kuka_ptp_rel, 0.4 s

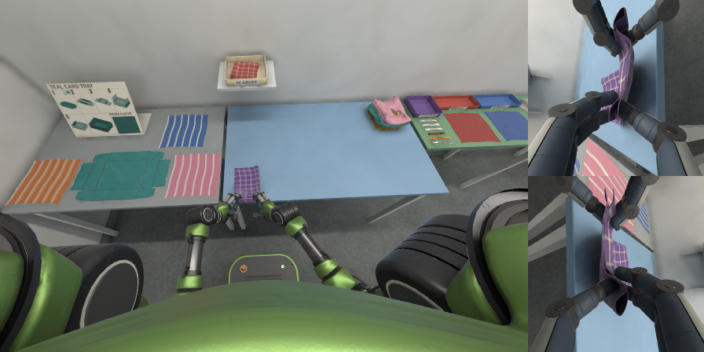R joints -30 -19 106 14 -62 3, 430 18 846, 75 50 -43, 50 -1 87, 0, tips 0 -6 143, 12 7 145, -12 7 145. L joints 1 -24 109 25 -72 -31, 429 106 847, 74 -53 -43, -50 0 -87, 0, tips 0 6 143, 12 -6 145, -12 -7 145. Torso joints 685. Base. Camera 96 -3 1673, 48 -2 -88, -4 -100 0

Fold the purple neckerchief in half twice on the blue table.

R: PTP_REL {A1 -0.14, A2 -0.57, A3 7.51, A4 0.02, A5 -8.16, A6 2.43}
L: PTP_REL {A1 -0.23, A2 -0.61, A3 7.77, A4 -1.16, A5 -8.42, A6 4.27}
